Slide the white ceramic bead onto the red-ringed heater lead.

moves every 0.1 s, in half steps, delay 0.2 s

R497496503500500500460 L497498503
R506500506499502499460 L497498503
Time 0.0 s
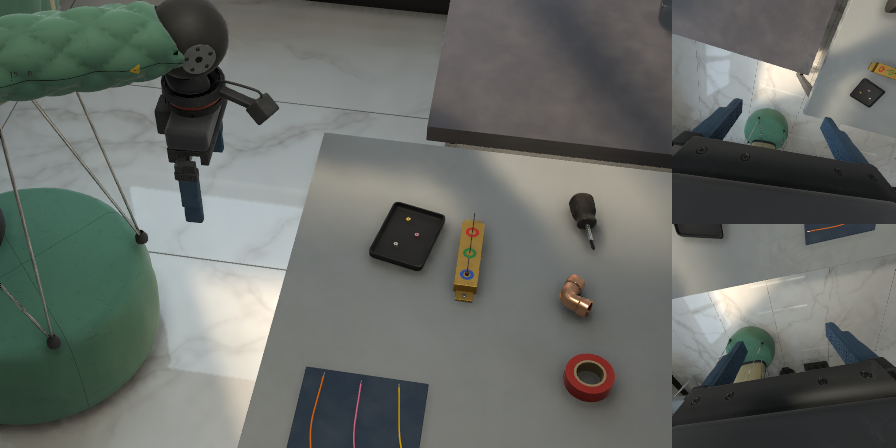C547 R461744491500600500487500401110e340674454 L534729604500600500487500401110e485690720

R517508511498506496460
R542522520496514490460
R566540530491522486460
R582548536490524485460
R587552539491526483472
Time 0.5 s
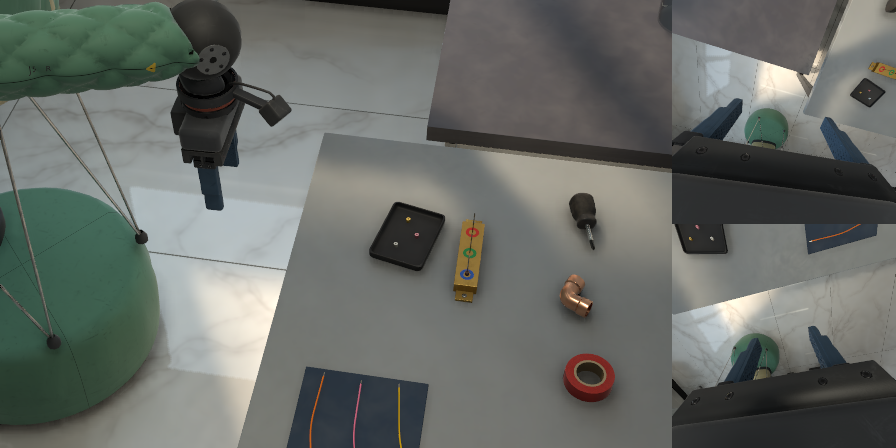C547 R467748494504600498480498402057e345671456 L534729604500600500487500401110e485690720

R589550537491528480500
R584548536491528480500
R584548536491526480500
R586550538491526480500e624494544
R584552536491528480500e621522530
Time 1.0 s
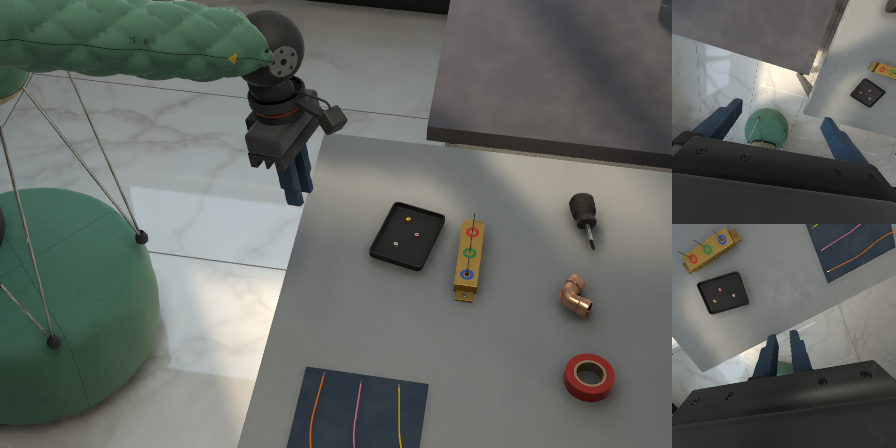C547 R491762503517598486455495411018e370658467 L534729604500600500487500401110e485690720

R581556533491528480500e616552514
R577562532488528480500e615570507
R574568529488526480500e615566518
R563568527491524480500e605566520
R546566522492524482500e591560523
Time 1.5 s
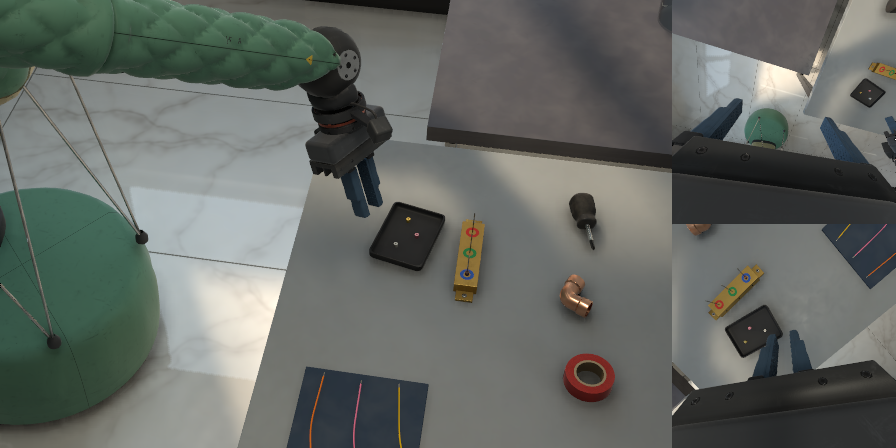C547 R513778512526592471434496425018e399663473 L534729604500600500487500401110e485689720

R529554513494518486500e571542524
R516536507496510490500e551526521
R503516503497506494500e533518512
R499504501
hold
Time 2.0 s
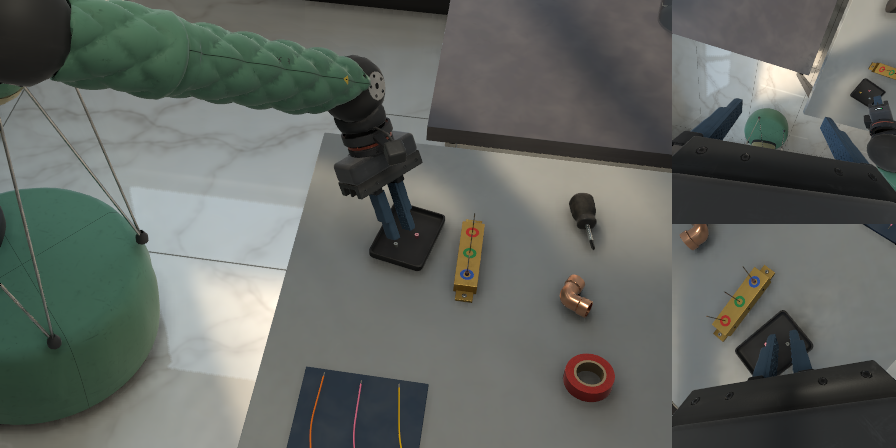C547 R523793516531587461422500437018e417673478 L534729604500600500487500401110e485689720

hold
hold
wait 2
R496492502
hold
hold
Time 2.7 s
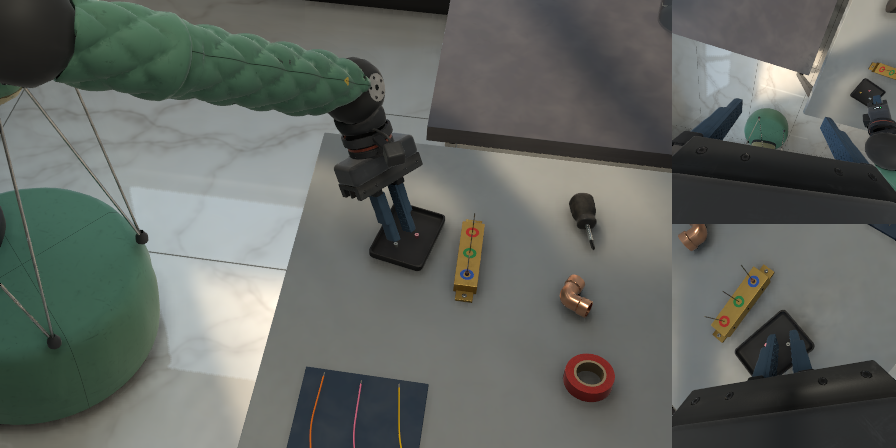C547 R523794516532586461422500437018e418674479 L534729604500600500487500401110e485689720

hold
R497506503
R497516503
R497520503
R497518503
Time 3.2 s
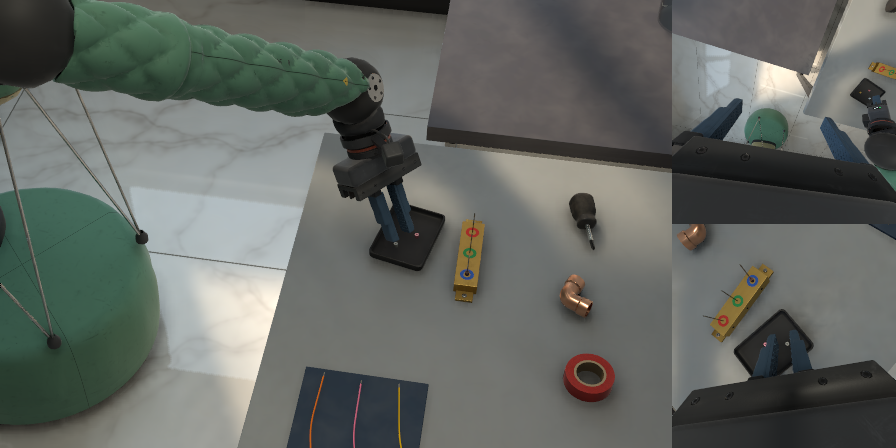C547 R522794516532586461422500437018e418674479 L534729604500600500487500401110e485689720

R496514502
R496510502
R499506501
R499502501
hold
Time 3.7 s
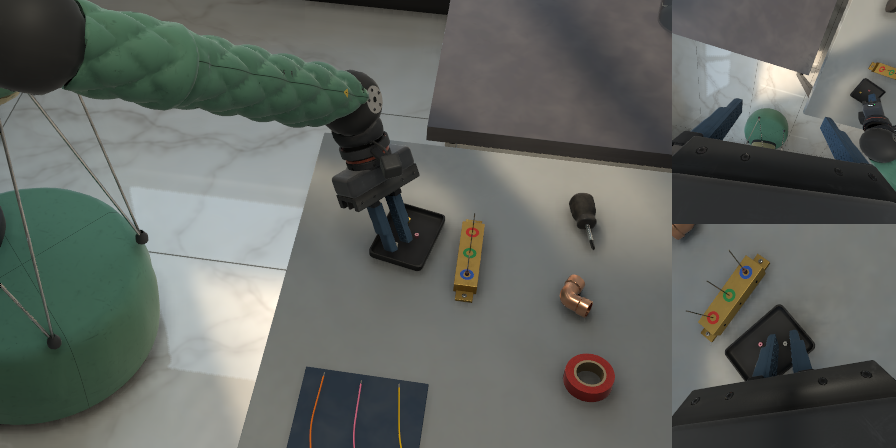C547 R522799516532586461422500437018e420676479 L534729604500600500487500401110e485689720

R499496501500500500482
hold
hold
hold
hold
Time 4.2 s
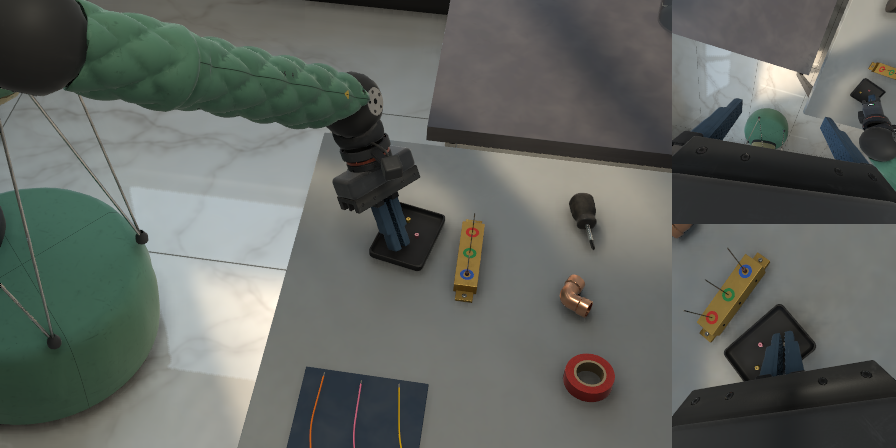C547 R522800516531587461422500437005e420677479 L534729604500600500487500401110e485689720

hold
R499484501
R503468503
R513444504
R524428506
R544428509e517496517
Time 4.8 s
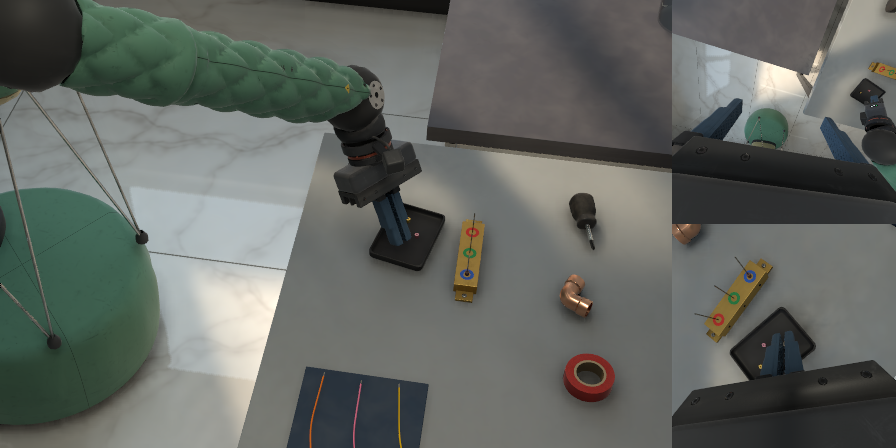C547 R523796516531587461422500437005e419675479 L534729604500600500487500401110e485689720

R561446511e534528510
R575472511e553540520
R582490509e565532537
R572498511e563526541
R554502510
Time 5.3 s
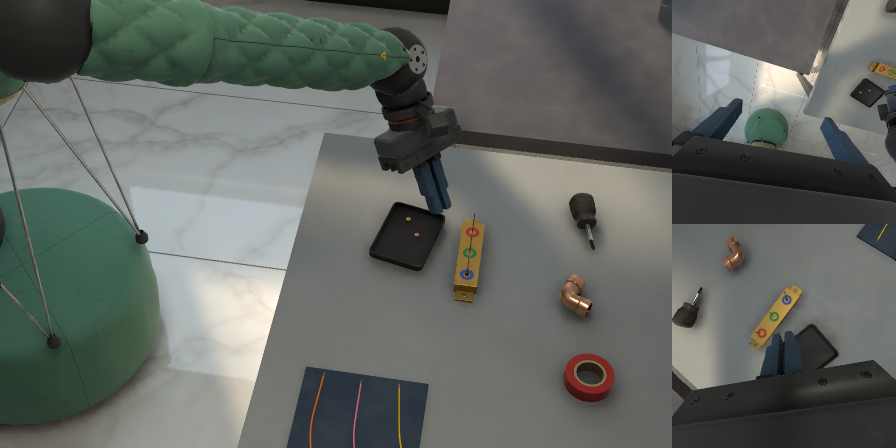C547 R538783518531587461422500438005e422675481 L534729604500600500487500401110e485690720

R531502508
R516504504
R507502501
hold
hold
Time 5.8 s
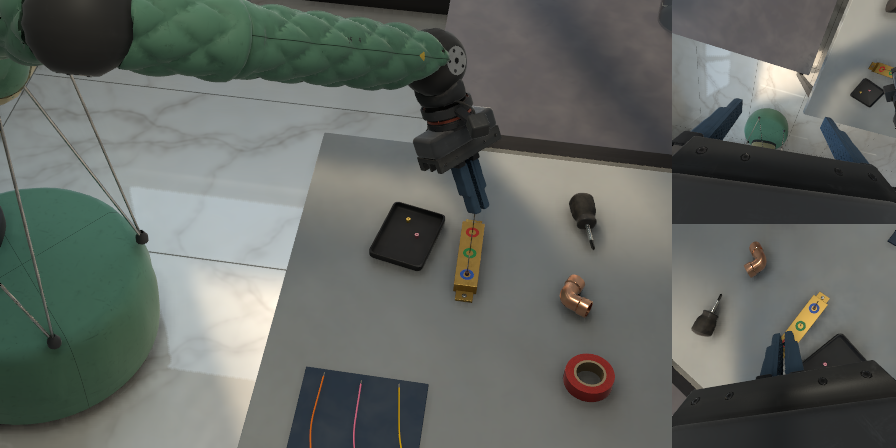C547 R549785519531587461422500437005e431678488 L534729604500600500487500401110e485689720

R497496503
hold
hold
R497498503
R496500504
R496502504
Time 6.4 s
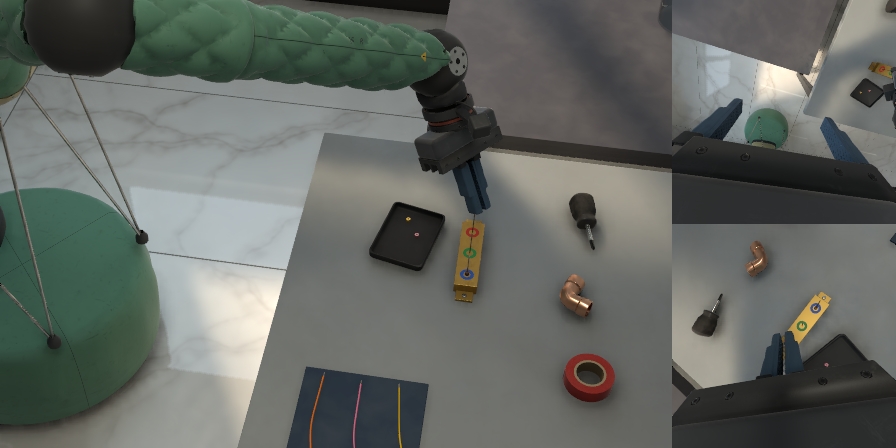C547 R550785519532587461422500437005e431678488 L534729604500600500487500401110e485689720

R497502503
hold
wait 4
R497498503
R497500503
R499500501
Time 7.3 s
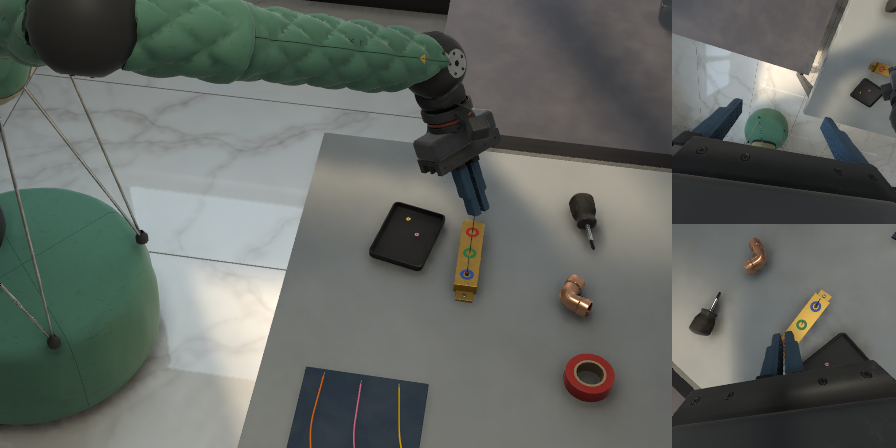C547 R549786519532587461422500437005e432679488 L534729604500600500487500401110e485689720

R499500501
hold
R497500503
R497502503
R497504503
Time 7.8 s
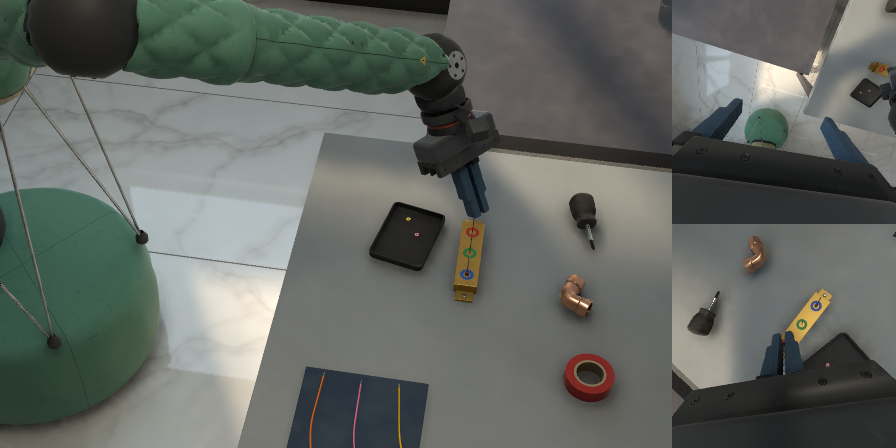C547 R549787520531587461422500437005e432679488 L534729604500600500487500401110e485689720

R497502503
hold
hold
hold
R497504503
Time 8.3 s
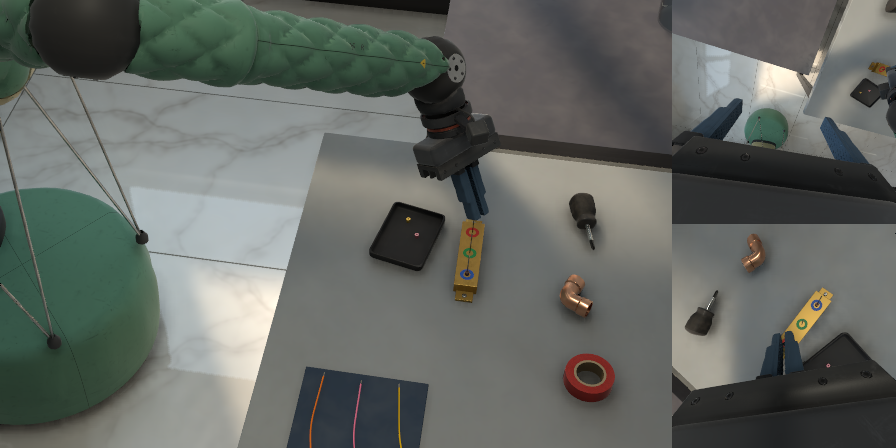C547 R549788519532586461422500437005e432680488 L534729604500600500487500401110e485689720

R497512503
R497518503
R497518503
R497518503
R497516503
R497512503
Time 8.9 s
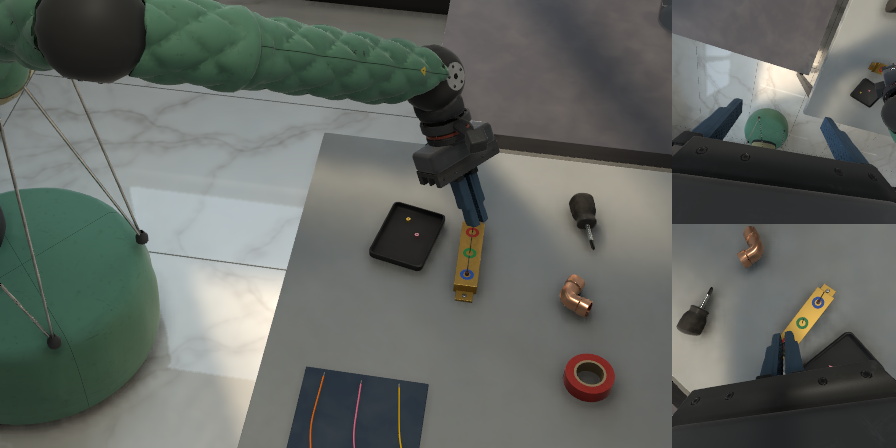C547 R549792519532586461422500438005e434681489 L534729604500600500487500401110e485689720

R497510503
R497506503
R497502503
hold
hold
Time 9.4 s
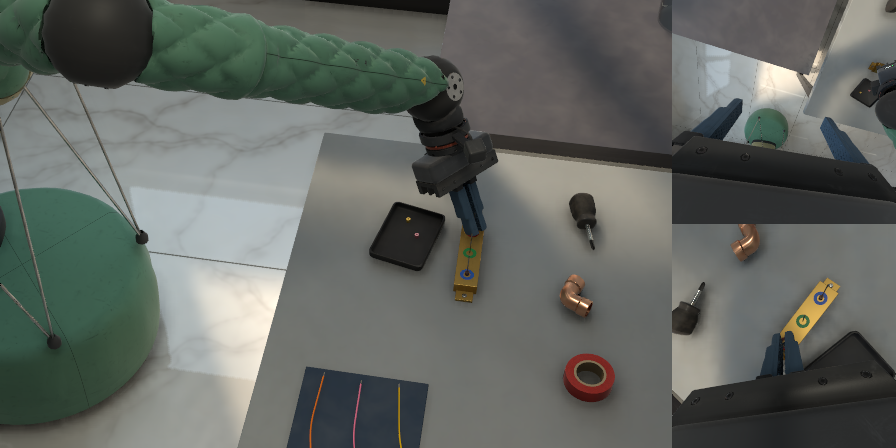C547 R549796519532586461422500437005e435683489 L534729604500600500487500401110e485689720

hold
R497496503500500500513
hold
hold
hold
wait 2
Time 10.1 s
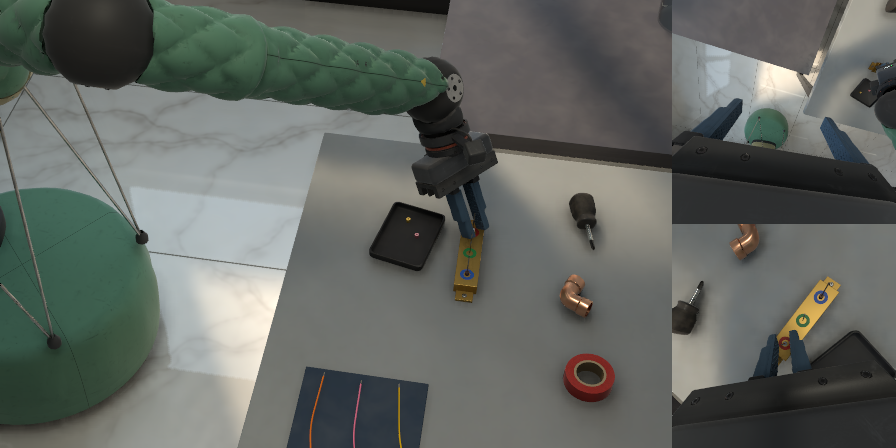C547 R549797520532586461422500437018e435683489 L534729604500600500487500401110e485689720

R499490501
R499478501
R499454501
R496426502
R487410507
R471410516
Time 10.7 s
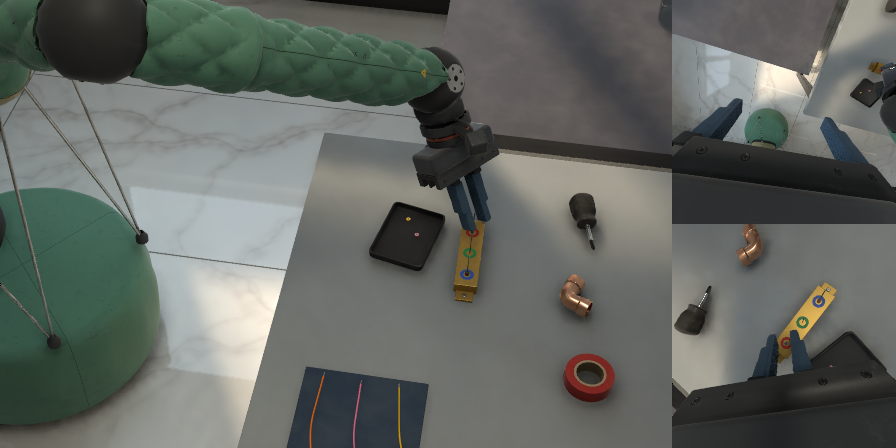C547 R549791520532587461422500437018e434681489 L534729604500600500487500401110e485689720

R466432518
R472454515e493492499
R482476510e504504501
hold
hold
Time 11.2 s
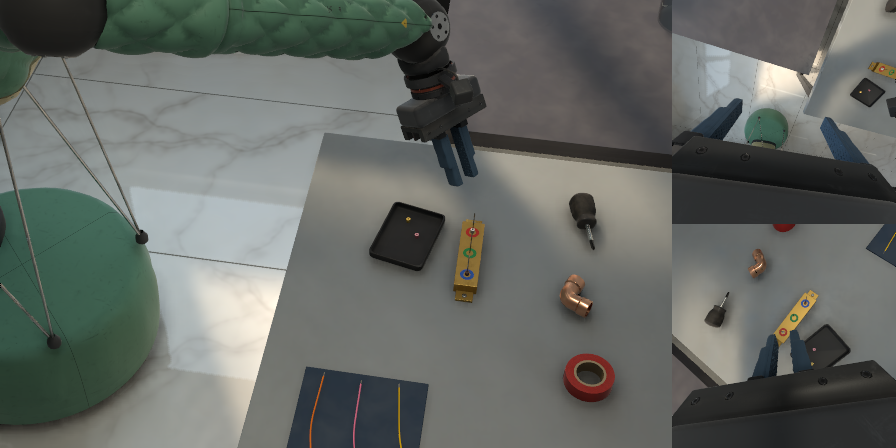C547 R543773523532586461422500437018e425672487 L534729604500600500487500401110e485689720

hold
hold
hold
hold
hold
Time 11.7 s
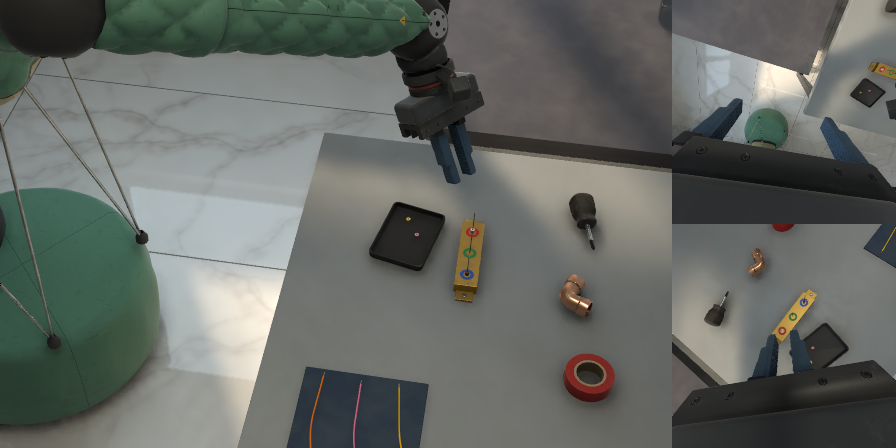C547 R543773523532587461422500437018e425671486 L534729604500600500487500401110e485689720

R499496504
hold
hold
hold
hold
hold
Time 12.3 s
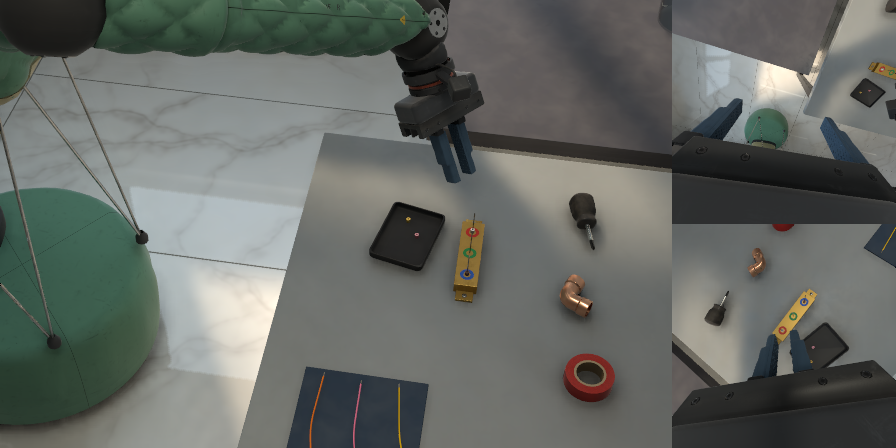C547 R543773523532587461422500437018e425671487 L534729604500600500487500401110e485689720

hold
hold
hold
hold
hold
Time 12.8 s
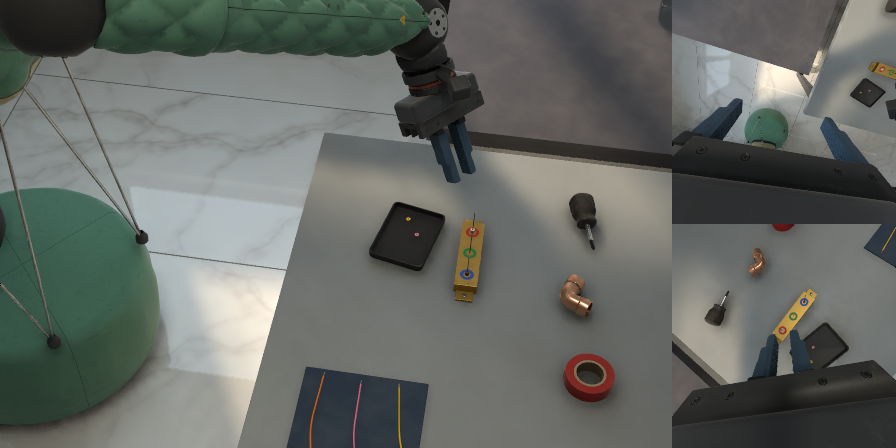C547 R543773523532587461422500437018e425671487 L534729604500600500487500401110e485689720

done
